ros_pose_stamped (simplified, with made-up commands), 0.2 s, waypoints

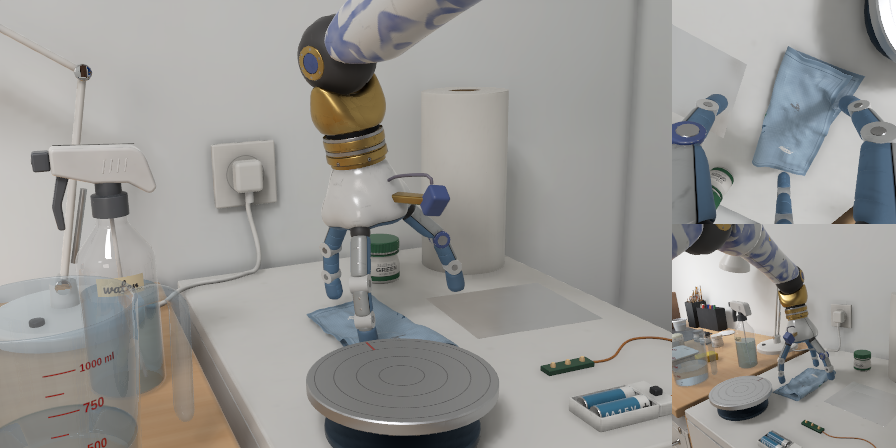R 658 159 39, 0 -18 -98, 12 98 -18, 136, tips 0 -77 147, 64 38 147, -67 38 147. Camera -17 459 308, 91 -33 -25, -35 -94 -3
pose: {position: {x: 0.6581, y: 0.1588, z: 0.0391}, orientation: {x: 0.060, y: 0.994, z: -0.089, w: 0.007}}
gripper: {position: 0.1363}
thumb: {thumb_x: 0.0000, thumb_y: -0.0766, thumb_z: 0.1468}
index: {index_x: 0.0644, index_y: 0.0380, index_z: 0.1473}
middle: {middle_x: -0.0669, middle_y: 0.0382, middle_z: 0.1466}

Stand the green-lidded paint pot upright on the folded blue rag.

pose: {position: {x: 0.6700, y: 0.1527, z: 0.0688}, orientation: {x: 0.071, y: 0.994, z: -0.076, w: 0.032}}
gripper: {position: 0.1287}
thumb: {thumb_x: 0.0000, thumb_y: -0.0711, thumb_z: 0.1468}
index: {index_x: 0.0605, index_y: 0.0350, index_z: 0.1468}
middle: {middle_x: -0.0614, middle_y: 0.0352, middle_z: 0.1465}
